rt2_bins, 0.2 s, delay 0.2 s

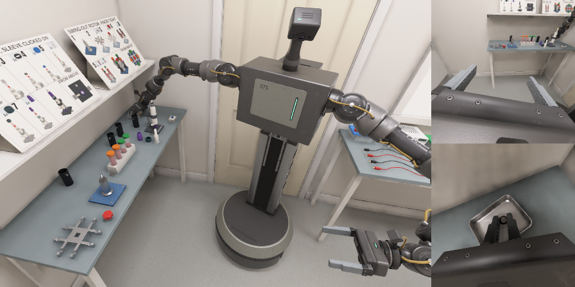R 122 -975 24, 15 -65 -75, -97 -23 0, 17. L 511 350 230, 31 -93 -20, -94 -27 -20, 110. Base. Camera 972 235 828, -67 -42 -61, -55 83 4

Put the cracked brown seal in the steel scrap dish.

0 128 128 128 128 128 128 225 128 128 128 128 128 128 0 128 128 128
